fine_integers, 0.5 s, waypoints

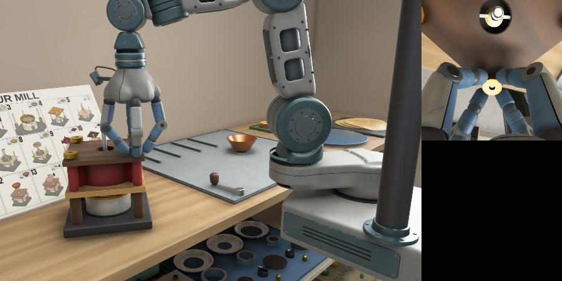R 382 385 184, 0 0 -100, -49 -87 0, 23, tips 0 -21 157, 22 0 157, 0 21 158, -21 0 158. Base. Camera -265 818 397, 68 -69 -26, -71 -70 0
38228,38482,18399,30352,-7937,-25,2342,0,-2093,15687,2180,0,15704,0,2149,15791,-2076,0,15761,0,0,0

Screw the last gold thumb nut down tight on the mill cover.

38296,38456,18373,30320,-8071,-15,3264,0,-2567,15676,2446,0,15684,0,2602,15778,-2645,0,15753,1,0,1
